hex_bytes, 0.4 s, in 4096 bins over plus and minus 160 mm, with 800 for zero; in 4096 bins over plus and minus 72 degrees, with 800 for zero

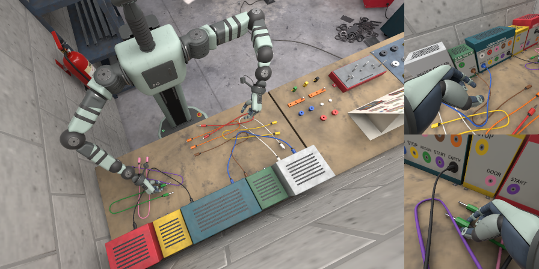R -317 1079 99, 53 83 17, 36 -4 -93, 6, tips 14 26 105, 13 54 105, 5 36 62, -8 34 55. L 138 839 411, -55 81 -20, -33 0 94, 12, tips 12 -22 104, 13 -57 106, 5 -36 62, -8 -34 55. Base. Camera 1092, -7 93 35, 100 8 0

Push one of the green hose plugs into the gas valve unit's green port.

7AF7F377D800800800FFF81A8F47A68247207AE8017FF7E48008007EC800800800800800800DAF800800800800800800800800800800800800800800800
